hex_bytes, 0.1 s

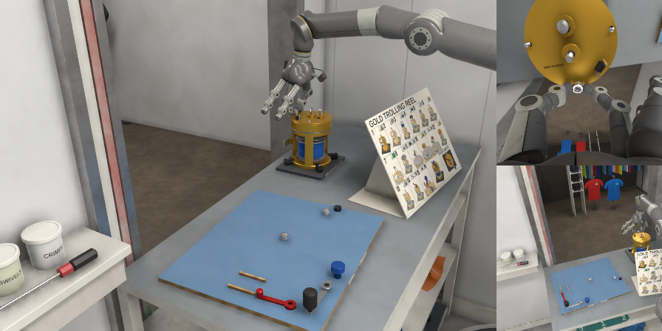R 140 516 1600, -11 99 10, -71 -1 -71, 16, tips 0 -24 175, 30 122 159, 0 15 177, -30 122 159. Base. Camera 1522, -2 41 91, 100 4 0

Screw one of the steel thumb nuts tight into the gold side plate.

800800800800800800FFF8008008008007DD8118008008008007DD815800800800
